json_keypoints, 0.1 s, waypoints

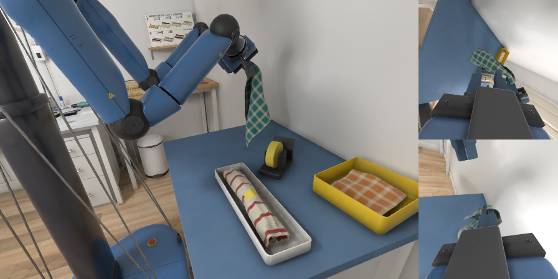R 581 27 297, 56 64 -53, 77 -15 62, 2. L 578 200 289, 37 -66 -66, 33 -57 75, 30. Base. Camera 275 -685 397, 18 89 -42, 97 -24 -10
{"right": {"points": [514.5, -49.7, 360.3, 572.7, 29.0, 290.0, 589.5, 25.6, 303.6]}, "left": {"points": [534.0, 278.3, 368.6, 586.2, 185.4, 308.0, 569.7, 213.9, 270.7]}, "base": [0.0, 0.0, 0.000]}

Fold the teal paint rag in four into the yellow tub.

{"right": {"points": [507.7, -38.9, 379.8, 574.0, 28.0, 304.8, 588.2, 26.6, 318.8]}, "left": {"points": [521.9, 287.4, 359.6, 580.9, 195.8, 303.5, 558.0, 218.0, 265.3]}, "base": [-0.1, 0.1, 0.000]}
